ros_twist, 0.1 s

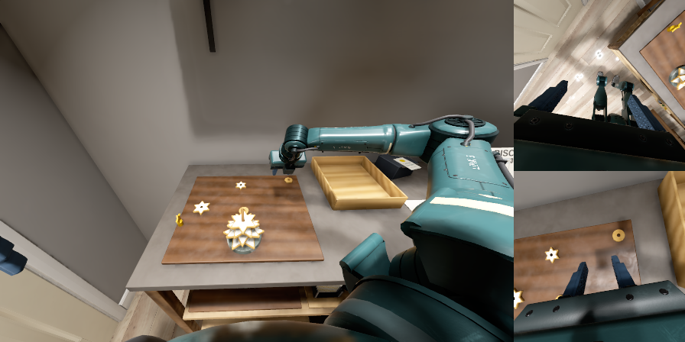R 489 -402 129, 44 -21 -87, -45 -89 -1, 44. L 356 216 291, 0 0 -100, 0 -100 0, 110. Base. Head -32 36. Camera 103 -47 511, 68 -43 -59, -54 -84 0

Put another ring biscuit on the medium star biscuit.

right_twist: {linear: {x: 0.094, y: -0.210, z: -0.152}, angular: {x: 0.02, y: 0.03, z: -0.36}}
right_gripper: {position: 0.044}
left_twist: {linear: {x: 0.000, y: 0.000, z: 0.000}, angular: {x: 0.00, y: 0.00, z: 0.00}}
left_gripper: {position: 0.110}
cmd_vel: {linear: {x: 0.000, y: 0.000}, angular: {z: 0.00}}
head: {pan: 0.00, tilt: 0.00}
